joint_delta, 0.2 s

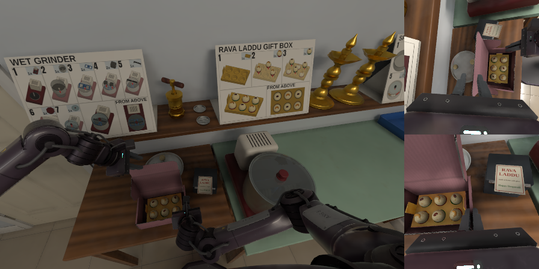R joints 36 20 -109 94 41 -71 67, 393 21 870, 67 3 -74, 4 -100 0, 6. L joints 49 59 -47 115 -73 -15 40, 497 174 1106, 33 -36 -87, -94 -3 -35, 26. Torso joints 889. Base. Head -9 46. Camera 135 -10 1602, 69 -11 -72, -15 -99 0

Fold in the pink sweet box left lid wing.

R500500500500501499500494 L486483485482522478482500 B500500500
